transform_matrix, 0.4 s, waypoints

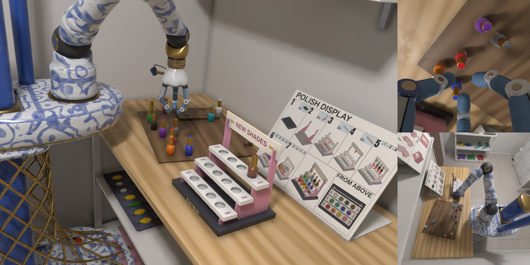R 369 -103 154, 2 0 -100, 100 -1 2, 25, tips 0 -21 146, 18 10 146, -18 10 147. Base. Camera -201 -1143 626, 50 76 -42, 86 -51 10
matrix: 0.006 1.000 0.020 0.369 1.000 -0.006 -0.004 -0.103 -0.004 0.020 -1.000 0.154; gripper: 0.025; thumb: 0.000 -0.021 0.146; index: 0.018 0.010 0.146; middle: -0.018 0.010 0.147
base: 0.000 0.000 0.000

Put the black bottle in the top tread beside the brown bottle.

matrix: 0.008 1.000 -0.002 0.366 1.000 -0.008 0.004 0.045 0.004 -0.002 -1.000 0.104
